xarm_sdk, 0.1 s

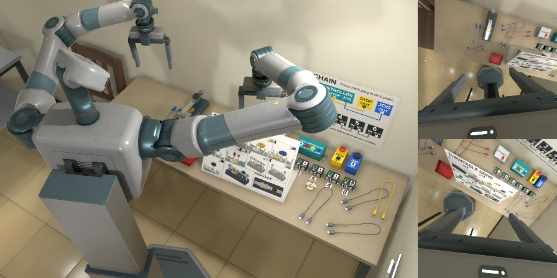R 359 -485 481, 0 0 -100, 0 -100 0, 128. L 555 -29 536, 0 0 -100, 0 -100 0, 128. Base. Camera -660 -552 1528, 64 17 -75, 17 -98 -8
right.set_servo_cartesian([358.9, -485.0, 480.8, -179.9, 0.1, 0.0])
right.set_gripper_position(850)
left.set_servo_cartesian([555.3, -29.4, 535.7, -179.9, 0.1, 0.0])
left.set_gripper_position(850)
base.move(0.0, 0.0, 0.0)

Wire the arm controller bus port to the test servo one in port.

right.set_servo_cartesian([358.4, -485.5, 481.7, -180.0, 0.1, 0.0])
left.set_servo_cartesian([554.8, -29.8, 536.8, -179.9, 0.1, 0.0])
base.move(1.4, 1.5, -0.2)
